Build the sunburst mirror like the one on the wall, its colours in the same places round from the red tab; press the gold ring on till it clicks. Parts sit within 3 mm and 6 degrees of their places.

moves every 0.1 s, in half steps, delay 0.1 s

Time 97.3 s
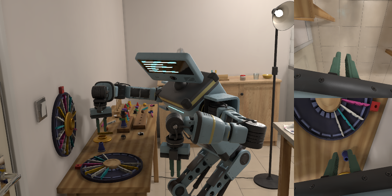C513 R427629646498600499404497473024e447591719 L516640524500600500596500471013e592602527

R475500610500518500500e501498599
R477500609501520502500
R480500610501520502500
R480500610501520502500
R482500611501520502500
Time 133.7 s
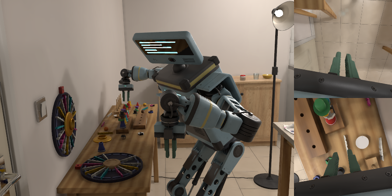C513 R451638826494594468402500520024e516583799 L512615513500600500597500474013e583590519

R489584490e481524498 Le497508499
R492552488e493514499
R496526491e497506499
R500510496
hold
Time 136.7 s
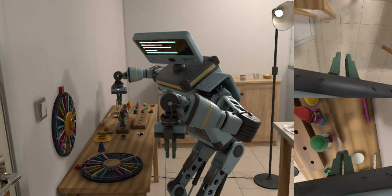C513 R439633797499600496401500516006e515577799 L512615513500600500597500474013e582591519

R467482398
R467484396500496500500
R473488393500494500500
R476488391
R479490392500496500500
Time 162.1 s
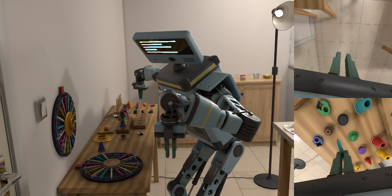C513 R479635857499600509409495540006e535579799 L512615513500600500597500474013e582591519

R448448416486478498500
R445458413492476497500e489488501
R443464414497476499500e487496502
R444468412498476501500e486496502
R448472410498474501500e486494502
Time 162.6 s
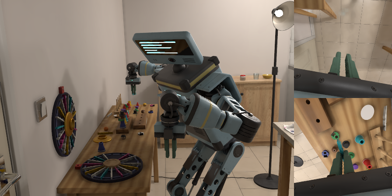C513 R464622834500600501402500520006e532576799 L512615513500600500597500474013e582591519

R449474407497474499500e477496502
R450476406500474500500e474484501
R456482404500472500500e478476500
R460484399498472501500
R464486398497472499500
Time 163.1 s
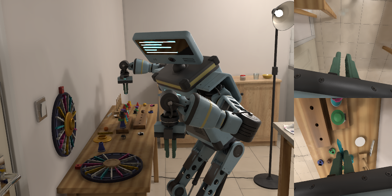C513 R451615808500600501400500495006e526572799 L512615513500600500597500474013e583591519

R468490398497470499500
R472494396500470500500
R477496393500470500500e460508499
R482498393498470501500e457510499
R486502393498468501500e452512497
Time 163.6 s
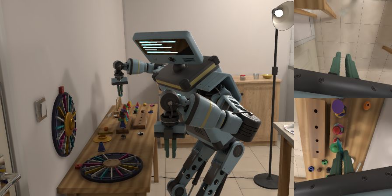C513 R444613779500600501406500467006e516573799 L512615513500600500597500474013e582591519

R491506393500468500500
R494510392499470498500
R501514391497470499500
R503516392498468501500
R509518394500468500500
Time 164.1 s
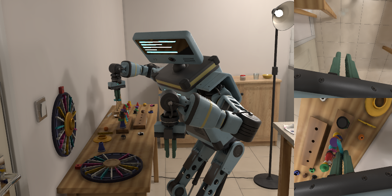C513 R442615752500600500418500443006e504574797 L512615513500600500597500474013e583591519

R511520395500468500500
R511520395497468499500
R513520394497470499500
R516522395500470500500
R516522395500470500500
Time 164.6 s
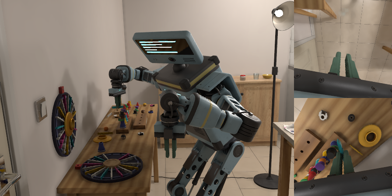C513 R446621721500600500440500420006e478580786 L512615513500600500597500474013e583591519

R516520395500470500500e411518436
R518520394500470500500
R518518396498470501500
R520522395497472499500
R520522395500472500500
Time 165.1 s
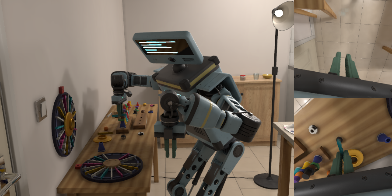C513 R451627692500600500465500406006e455585765 L512615513500600500597500474013e582591519

R521520397500472500500e439518396
R523520396498474501500e450514396
R526518397498476501500e459514391
R527520396499476498500e467516390
R527520396500476500500
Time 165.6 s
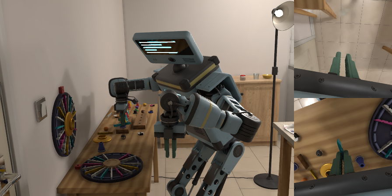C513 R457632663500600500489500401006e442590735 L512615513500600500597500474013e582591519

R528520398499476503500
R529520399498478505500
R526522398498480510500
R525526399496480515500
R525530399495480518500
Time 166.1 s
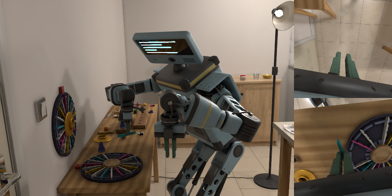C513 R464637638496600500508500400006e441593710 L512615513500600500597500474013e582591519

R521538401497482517500
R517550407497484512500
R512560419497486508500
R504556449
R499546476
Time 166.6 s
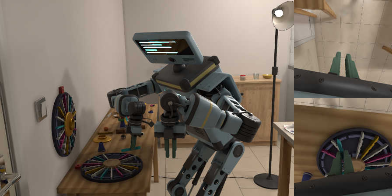C513 R470651611484599496525501403006e449598683 L512615513500600500597500474013e582591519

R497526493498500501500
R497510499
hold
hold
R497508499
R495518498498500501500
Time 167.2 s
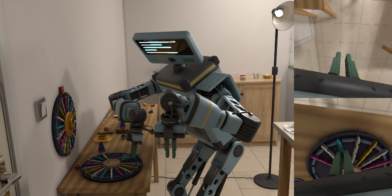C513 R470656609483598496525500403006e449600682 L512615513500600500597500474013e582591519

R494522496
R492520497
R496518500
R500516500
R500512500
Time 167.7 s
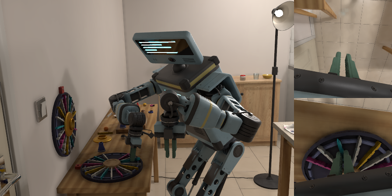C513 R468661609483598495525499403006e450603683 L512615513500600500597500474013e582591519

hold
R500502500
hold
hold
R500500500500500500510
R500500500500500500507
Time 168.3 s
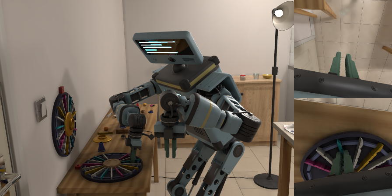C513 R468662609483598495525499403007e450603683 L512615513500600500597500474013e582591519

hold
hold
R502490499
R503470501
R504442505500500500511
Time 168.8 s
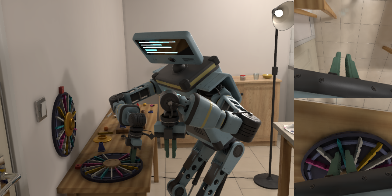C513 R468659609483598495525499403013e449602683 L512615513500600500597500474013e582591519

R504416509501502502500
R500402522501504502500
R495402540504504503500
R487416560504504503500e476436543
R477434578502506504500e472434567
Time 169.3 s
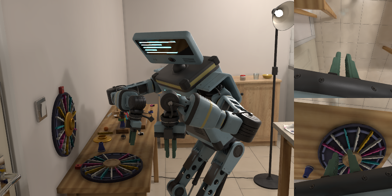C513 R468635617480598496522501403024e445588688 L512615513500600500597500474013e582591519

R469456593502508504500e476454583
R466478601504506503500
R464492604504506505500
R464498604504508505500
R464500604503508505500
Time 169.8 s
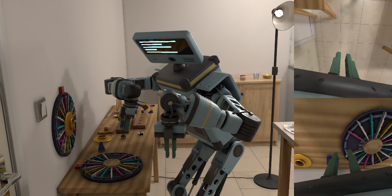C513 R459629644476597500516503401024e440581714 L512615513500600500597500474013e583591519

R464500604503508505500
R464500604504508505500
R464500604504508505500
R464500604504508505500
R464500604503508505500
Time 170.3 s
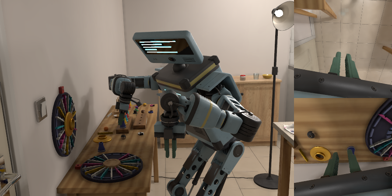C513 R449629672472596504508506401024e445581744 L512615513500600500597500474013e583591519

R464500604503506505500
R463500602504506505500e559492605
R463500602504508503500
R463500602502508504500
R463508602502506504500
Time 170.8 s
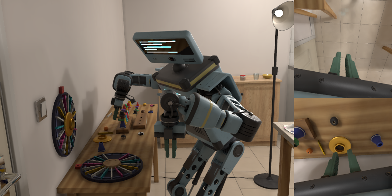C513 R438629700468595508502509400024e462580773 L512615513500600500597500474013e583591519

R461518599504504503500
R458534592504504503500
R455552582502504504500
R454568566
R455580550501502502500
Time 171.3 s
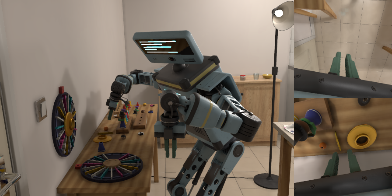C513 R427640724467594510498510401024e479581787 L512615513500600500597500474013e583591519

R464578531
R474562515
R485538505
R496516502
R500502500
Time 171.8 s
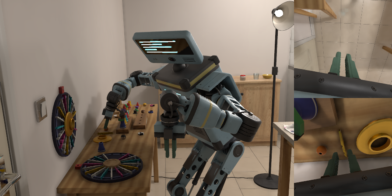C513 R421654729466594511498511401024e478583786 L512615513500600500597500474013e583591519

hold
hold
R491518500
R483536502498498501500
R483542502
R486536502
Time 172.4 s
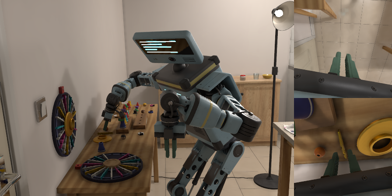C513 R418659729466593510498510401024e476585785 L512615513500600500597500474013e583591519

R490526503
R495516503
hold
R500502500
R500500500501500502476
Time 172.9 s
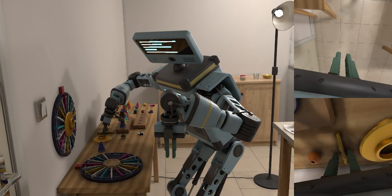C513 R416664729466593510498510401024e475586784 L512615513500600500597500474013e583591519

hold
R500500500
hold
R500496500
R504480498
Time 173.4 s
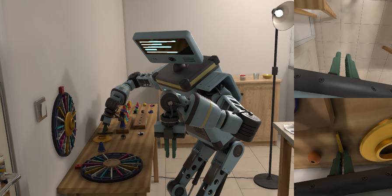C513 R416664729465593510498510401006e475586784 L512615513500600500597500474013e583591519

R507458497500502500500
R513428496500510500500
R520406490497518499500
R526402481497522499500
R531414467499524498500
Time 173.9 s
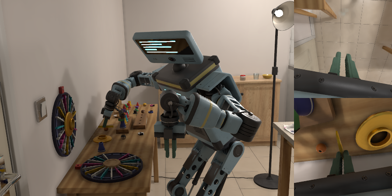C513 R420647728466593512489509401006e477582786 L512615513500600500597500474013e583591519

R538448441500528500500
R546482416500530500500e429508445
R547500404498532501500e417508425
R543502401498536501500e414508413
R543502401497538499500
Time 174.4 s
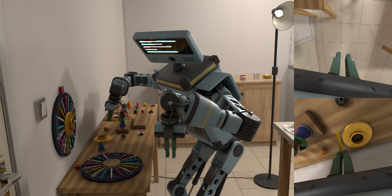C513 R430637711470593519466508406006e464583775 L512615513500600500597500474013e583590519

R539500401498536501500
R534500401496536502500e435496389
R533502402496538502500e444470389
R528500402496538502500e454452382
R524500402498538501500e465450381
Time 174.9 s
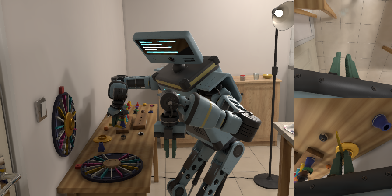C513 R441638682478594527433505426006e443580739 L512615513500600500597500474013e582591519

R516498399498538501500e478454380
R510498397496538502500e488468384
R502500394497536504500e496486386
R495502393497536504500e502502394
R490500392497534504500
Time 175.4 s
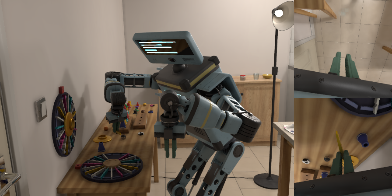C513 R444637654486594532411503454006e440573708 L512615513500600500597500474013e582591519

R487502395497532504500
R485506396499530503500
R486516407498528501500
R489552450496524502500
R492582497497522504500
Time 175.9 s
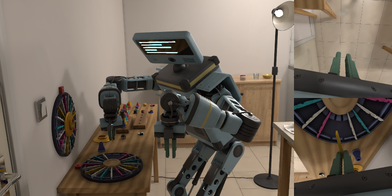C513 R441640627495594534402501481006e446579684 L512615513500600500597500474013e582591519

R494580520499516503500
R496556520500510500500
R500528509
hold
hold
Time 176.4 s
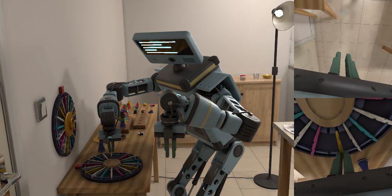C513 R441655630498594534400500492006e445586686 L512615513500600500597500474013e582591519

hold
R498510501498498501500
R500520500
R501522497501498502500
R500520496
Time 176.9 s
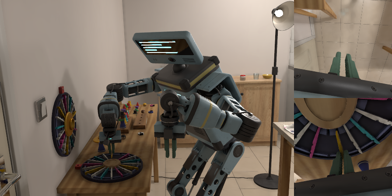C513 R441658630496594534400499491006e446588685 L512615513500600500597500474013e582591519

R501518497
R500516500
R500512500
R500506500
hold
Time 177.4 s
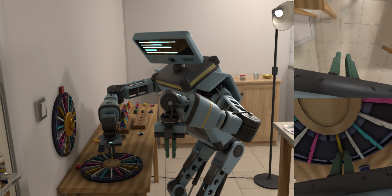C513 R441662629496594534400499491006e446590684 L512615513500600500597500474013e582591519

hold
R498500501500500500510
R500500500500500500507
R500500500
hold
R499488498
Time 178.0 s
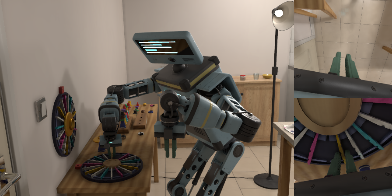C513 R441662629496594534400499491013e446590684 L512615513500600500597500474013e582591519

R500470496
R501442493500500500504
R503414492498502501500
R501398502
R499396521496502502500e490430529
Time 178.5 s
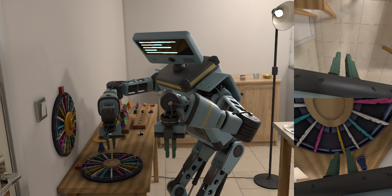C513 R441644628496594533400498491017e445580686 L512615513500600500597500474013e582591519

R498404541496502502500e489420550
R498418565496502502500e487426570
R498436583498502501500
R496454597497502504500
R495472605497504504500
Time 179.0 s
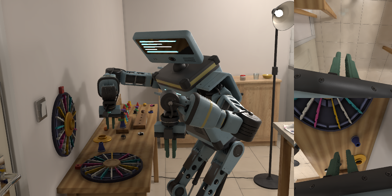C513 R440624647493595529400495493017e442564707 L512615513500600500597500474013e583590519

R494484607496504502500
R494492607496504502500
R495496609497504504500
R495500609497504504500
R495500609495502504500e535504614
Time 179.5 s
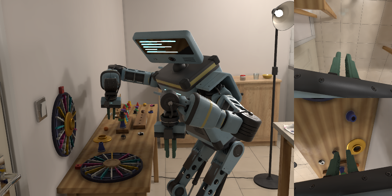C513 R439622676491596526400492497017e444565738 L512615513500600500597500474013e583590519

R495500609495502504500
R497500608497504504500
R494500607497504504500
R494500607495504504500
R495500609495504504500
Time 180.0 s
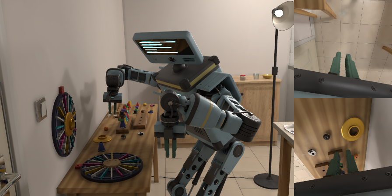C513 R437622705488597521401487500017e459570769 L512615513500600500597500474013e583591519

R495500609495504504500
R494500607495504504500
R494500607495506504500
R495500609496506506500
R495500609496504506500
